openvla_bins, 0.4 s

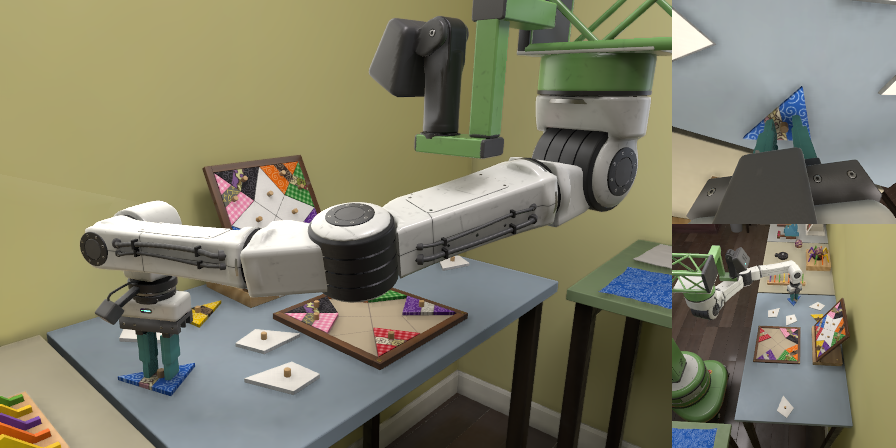R -272 224 811, 0 97 26, 98 6 -19, 24. Base. Camera 1290, 0 -97 -26

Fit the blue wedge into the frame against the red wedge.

128 128 128 128 128 128 1 128 128 128
